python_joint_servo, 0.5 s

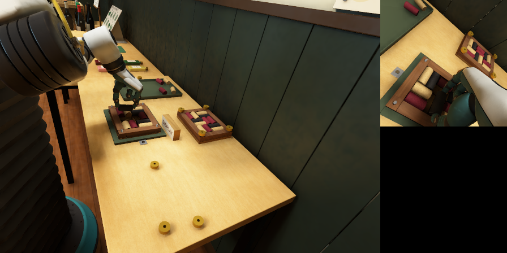R joints -41 34 128 -2 -79 85, 204 -381 75, -9 16 -98, 49 -85 -18, 28, tips 15 17 124, 15 74 125, 7 45 63, -10 43 56, -22 42 51. Torso joints 442. Base. Camera -441 -584 430, 85 -4 -53, 4 -99 15
arm.servo_j([-0.713, 0.593, 2.226, -0.028, -1.373, 1.478])
arm.gripper.move(0.028)
arm.move_thumb(0.015, 0.017, 0.124)
arm.move_index(0.015, 0.074, 0.125)
arm.move_middle(0.007, 0.045, 0.063)
arm.move_ring(-0.010, 0.043, 0.056)
arm.move_little(-0.022, 0.042, 0.051)
torso.move(0.442)
base.move(0.000, 0.000, 0.000)

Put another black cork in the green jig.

arm.servo_j([-0.678, 0.508, 2.143, -0.085, -1.315, 1.418])
arm.gripper.move(0.012)
arm.move_thumb(0.016, 0.037, 0.120)
arm.move_index(0.017, 0.055, 0.121)
arm.move_little(-0.021, 0.041, 0.051)
